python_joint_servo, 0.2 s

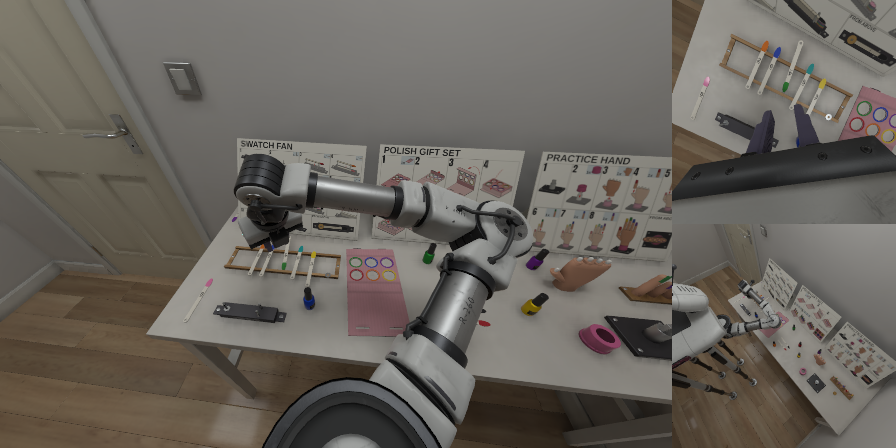R joints 37 98 -67 133 -88 93 56, 588 205 161, 31 18 -93, 65 -76 7, 29. Torso joints 526. Base. Camera 253 13 545, 73 11 -67, 15 -99 0
arm.servo_j([0.647, 1.709, -1.176, 2.318, -1.542, 1.616, 0.976])
arm.gripper.move(0.029)
torso.move(0.526)
base.move(0.000, 0.000, 0.000)

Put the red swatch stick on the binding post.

arm.servo_j([0.779, 1.694, -1.169, 2.319, -1.551, 1.638, 0.742])
